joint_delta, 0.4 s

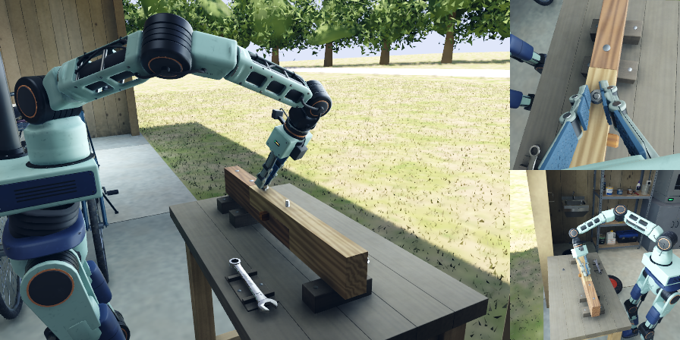R joints -122 -72 -122 74 -25 79 65, 515 -131 162, -18 56 -81, 95 31 0, 18. Torso joints 441. Base. Camera 25 -1009 492, 44 85 -29, 88 -48 -4

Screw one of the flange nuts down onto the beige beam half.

R500499500500499500500512 B500500500
